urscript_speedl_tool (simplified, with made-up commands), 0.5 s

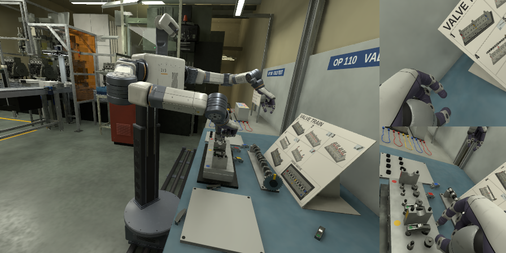R 149 249 697, -2 95 31, 69 -21 69, 0, tips 15 47 122, 21 80 126, 7 44 74, -10 40 66, -21 39 59. L 474 167 1034, 0 100 0, -89 0 46, 0, tips 16 -48 121, 21 -80 125, 6 -43 74, -10 -40 66, -22 -39 59. Base. Camera 1270, 2 28 96, 100 -7 0

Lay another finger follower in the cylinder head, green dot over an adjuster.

right: speedl(in_tool([-0.132, -0.179, 0.030, -0.03, 0.29, 0.90]), a=5)
right: rq_move(255)
right: set_thumb([0.000, 0.000, 0.000])
right: set_index([0.000, 0.000, 0.000])
right: set_middle([0.000, 0.000, 0.000])
right: set_ring([0.000, 0.000, 0.000])
right: set_little([0.000, 0.000, 0.000])
left: speedl(in_tool([0.000, 0.000, 0.000, 0.00, 0.00, 0.00]), a=5)
left: rq_move(255)
left: set_thumb([0.000, 0.000, 0.000])
left: set_index([0.000, 0.000, 0.000])
left: set_middle([0.000, 0.000, 0.000])
left: set_ring([0.000, 0.000, 0.000])
left: set_little([0.000, 0.000, 0.000])
set_base([0.000, 0.000, 0.000])
